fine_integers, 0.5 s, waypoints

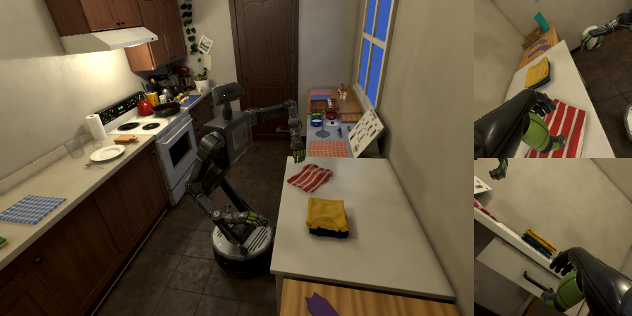R 383 -325 799, 74 27 -61, 58 21 79, 47, tips 15 16 124, 21 78 125, 4 78 125, -13 78 122, -28 80 110. L 410 130 974, -1 1 -100, -59 81 1, 51, tips 15 -14 125, 21 -80 125, 3 -81 126, -13 -81 122, -28 -83 110. Base. Camera 947 -1165 1795, -53 69 -49, 82 55 -11
38290,-32513,79899,14059,19986,9787,4702,1507,1582,12425,2134,7797,12537,404,7772,12524,-1291,7831,12170,-2784,8022,10953,41008,12973,97375,9689,-29829,-115,5120,1468,-1398,12475,2132,-7964,12549,349,-8072,12569,-1292,-8085,12193,-2764,-8323,10953,0,0,0

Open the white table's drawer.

39067,-32131,79535,14058,20001,9777,4258,1507,1832,12425,2134,7647,12537,402,7813,12526,-1291,7775,12169,-2778,8011,10954,41053,12977,97351,9701,-29827,-10,5101,1474,-1374,12475,2128,-7953,12551,352,-8086,12569,-1286,-8032,12197,-2753,-8321,10954,-5,17,-3
